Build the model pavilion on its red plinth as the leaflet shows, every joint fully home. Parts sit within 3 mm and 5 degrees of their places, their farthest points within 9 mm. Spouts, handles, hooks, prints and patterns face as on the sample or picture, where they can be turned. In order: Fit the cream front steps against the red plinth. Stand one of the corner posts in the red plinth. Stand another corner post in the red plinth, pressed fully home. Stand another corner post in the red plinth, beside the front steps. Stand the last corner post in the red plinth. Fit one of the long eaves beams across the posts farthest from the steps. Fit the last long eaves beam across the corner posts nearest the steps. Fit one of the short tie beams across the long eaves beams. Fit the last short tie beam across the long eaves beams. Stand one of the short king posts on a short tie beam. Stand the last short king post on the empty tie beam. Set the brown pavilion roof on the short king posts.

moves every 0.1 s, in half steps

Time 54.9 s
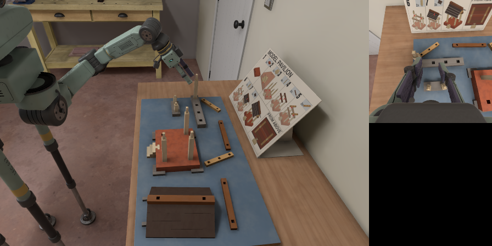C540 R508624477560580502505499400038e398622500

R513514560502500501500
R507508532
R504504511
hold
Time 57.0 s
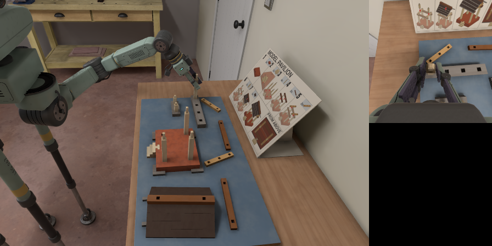C540 R518638485561579502503500400019e402630499

hold
hold
hold
hold
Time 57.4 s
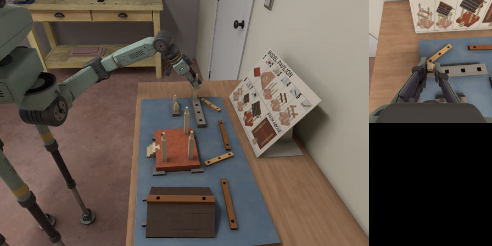C540 R518638485561579502503500400015e402630499

R500488500
R501474498
R498454496
R493444489
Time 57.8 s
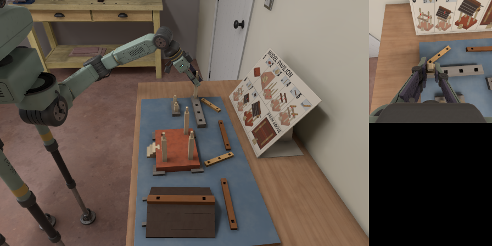C540 R518633485561579502503500400015e403627499

R481458466
R472480440500498500500
R460494420
R456498412499498502500e496500502
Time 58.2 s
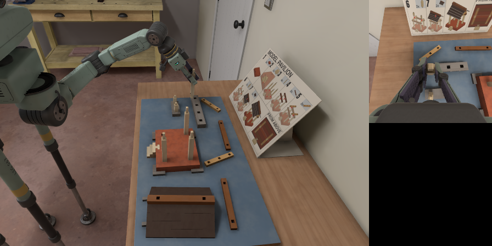C540 R512627473561579503504500400015e401623499

R455500410499498502500e502498501
R455502408499498502500e507492498
R455500408499498502500e510486498
R454502405499498502500
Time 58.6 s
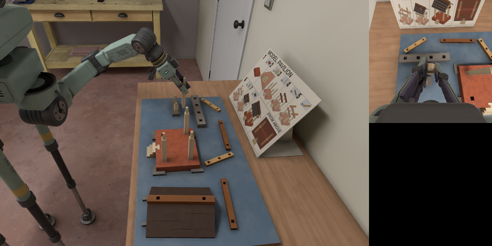C540 R503627454561579504506500400015e402622499

R454502405
R453500406500498500500
R453500406500496500500
R456500409
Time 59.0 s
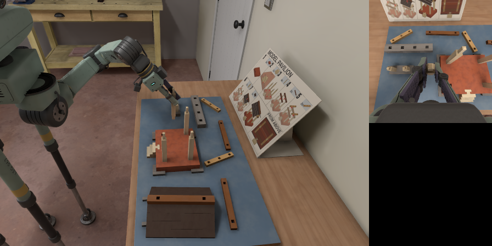C540 R492627434561579506509500400015e407615498

R458500413499498502500e549464481
R463502422
R475504448
R488506474
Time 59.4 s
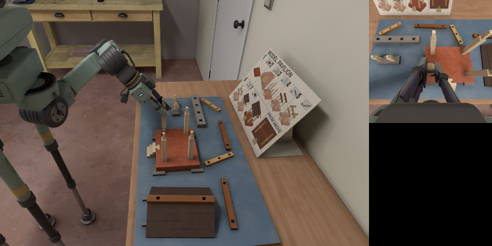C540 R485627419560579506510500401015e415608494

R495506491499500502500
R500506497
R500506500
R502506501
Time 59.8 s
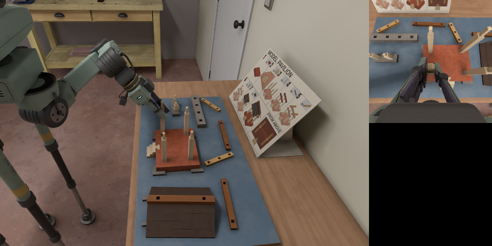C540 R484629418560580506510500401015e416608494

hold
hold
R500500500
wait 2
R500508500
R500514500501500498500
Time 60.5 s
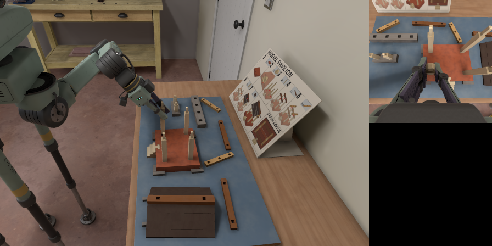C540 R484630418560580506510500401015e416609494

R500514500
R498514499
R498520499
R500530500
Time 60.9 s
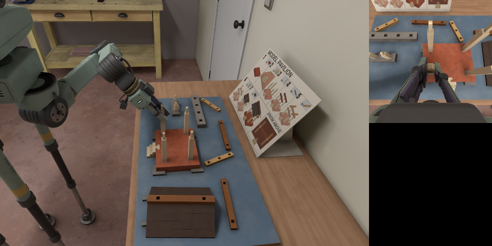C540 R484632417561579506510500401015e416610494

R503544500499500504500
R504550501499500507500
R504552501501500508500
R503544500
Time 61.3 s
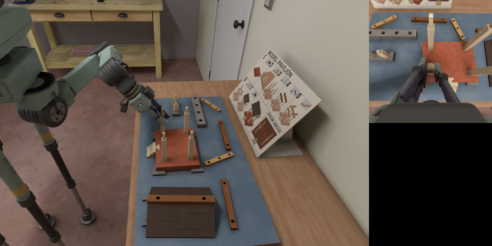C540 R484636418561579506511500401015e415612495

R503538500
hold
hold
R501520498499500504500
R500504500502500501512
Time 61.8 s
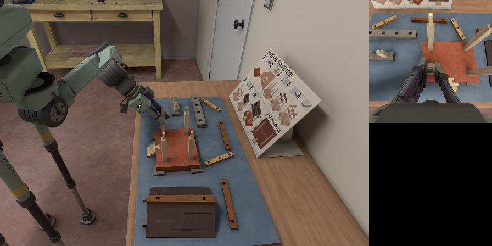C540 R484636418561579507511500401015e415611495

R500500500500500500500
hold
hold
R500498500
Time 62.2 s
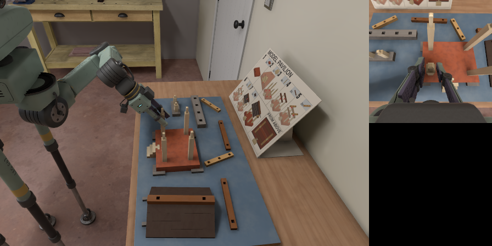C540 R484636418561579507511500401027e415611495

hold
hold
hold
hold
R500490500
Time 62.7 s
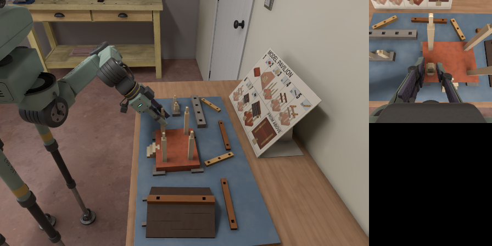C540 R484636418561579507511500401027e415611495

R500474500
R503448500499498502500e512476492
R512426502496494502500e519466487
R532420506488482508500e515438482
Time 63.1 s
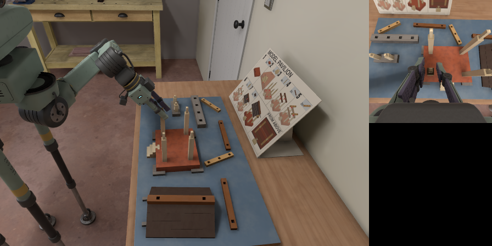C540 R485625418560579507513499401027e417606493

R552430512477470515509e510424475
R567454517470460517500e522446474
R575478523470454517500
R578496526472452518500
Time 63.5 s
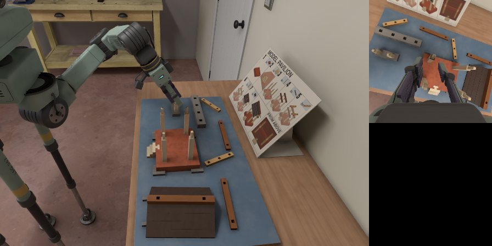C540 R498615421548587506540484410036e422594488

R575504526473452519500
R575514526476450519500
R578526526478448521500
R579544521481448520500
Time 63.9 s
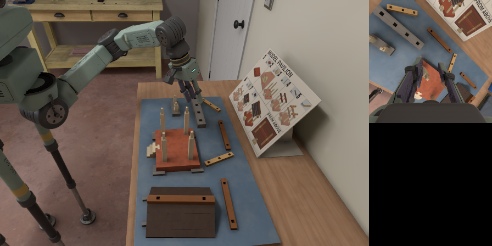C540 R514617426532595503572478434036e433593481

R578560518483446520500
R576568511486446520500
R579570506488446521500
R578570497491446521500
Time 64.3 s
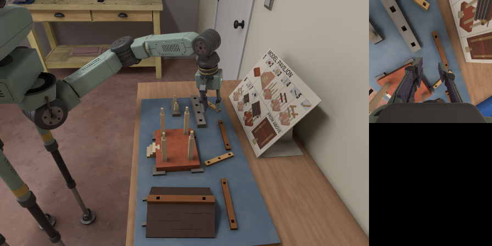C540 R531630429514599501594487470036e447596470

R577572489493446520500
R562566484496456517500
R546558486498468512500
R525540492501482506500
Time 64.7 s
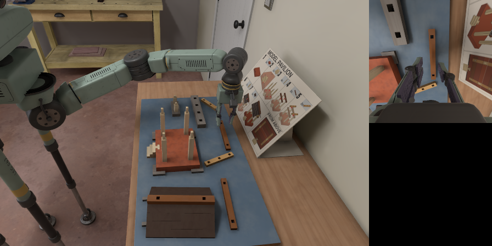C540 R545643426500600499600500503036e461602454

R508522496
R500512500
hold
R500504500
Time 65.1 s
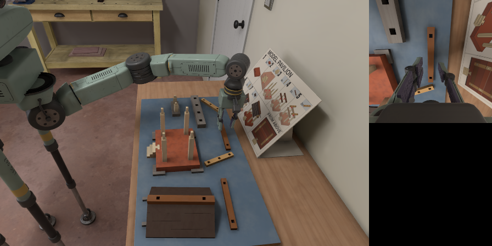C540 R546647426499600500600501506036e462604453

hold
R500502500
hold
hold
hold
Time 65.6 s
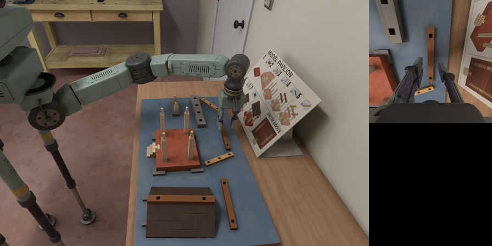C540 R546647426500600500600500506036e462604454

R500518500
R502536501
R500546503
R500544500
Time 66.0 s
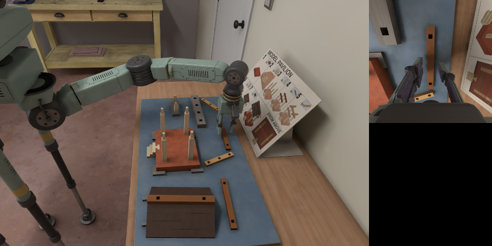C540 R546654426500600500600500506036e462607455

R500532500
R500520500500500500464
hold
R500504500
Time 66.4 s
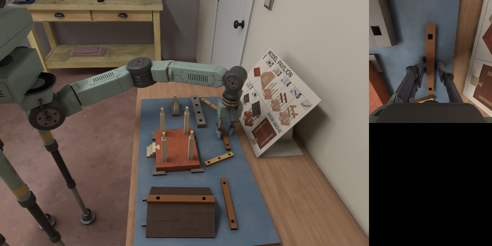C540 R546658426500600500600500506030e462609456

hold
hold
hold
hold
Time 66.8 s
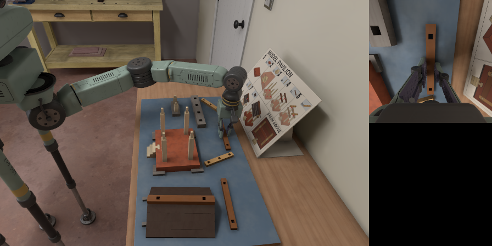C540 R546658426500600500600500506017e461609456

hold
R500486500
R497470497
R485442490
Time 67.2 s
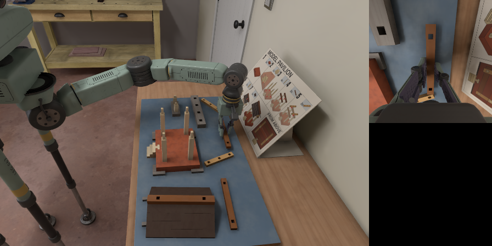C540 R545654426500600500600500506017e461608456

R467424480500498500500
R446416471
R433420462500498500500e474466525
R426424457500496500500
